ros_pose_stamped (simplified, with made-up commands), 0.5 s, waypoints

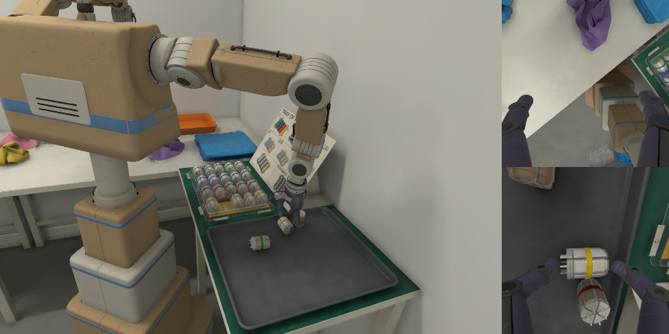R 156 -534 37, 12 11 -99, 74 65 17, 64, tips 0 -41 146, 0 40 146. L 413 229 373, 0 0 -100, 0 -100 0, 126, tips 0 75 146, 0 -74 147. Base. Camera -632 -662 634, 85 28 -45, 34 -94 5
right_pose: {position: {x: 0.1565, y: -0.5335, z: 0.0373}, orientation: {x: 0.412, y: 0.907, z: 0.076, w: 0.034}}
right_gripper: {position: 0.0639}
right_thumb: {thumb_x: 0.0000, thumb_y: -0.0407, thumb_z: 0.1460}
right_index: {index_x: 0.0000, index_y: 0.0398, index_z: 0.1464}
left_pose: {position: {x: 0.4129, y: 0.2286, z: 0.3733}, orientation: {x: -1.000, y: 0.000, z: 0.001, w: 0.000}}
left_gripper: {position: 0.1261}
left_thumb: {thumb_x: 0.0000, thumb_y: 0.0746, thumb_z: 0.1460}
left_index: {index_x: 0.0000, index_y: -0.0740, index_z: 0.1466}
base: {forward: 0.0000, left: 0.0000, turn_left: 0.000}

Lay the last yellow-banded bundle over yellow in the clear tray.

right_pose: {position: {x: 0.1564, y: -0.5337, z: 0.0377}, orientation: {x: 0.412, y: 0.907, z: 0.076, w: 0.034}}
right_gripper: {position: 0.0358}
right_thumb: {thumb_x: 0.0000, thumb_y: -0.0307, thumb_z: 0.1461}
right_index: {index_x: 0.0000, index_y: 0.0303, index_z: 0.1464}
left_pose: {position: {x: 0.4129, y: 0.2286, z: 0.3732}, orientation: {x: -1.000, y: 0.000, z: 0.001, w: 0.000}}
base: {forward: 0.0001, left: 0.0000, turn_left: 0.000}
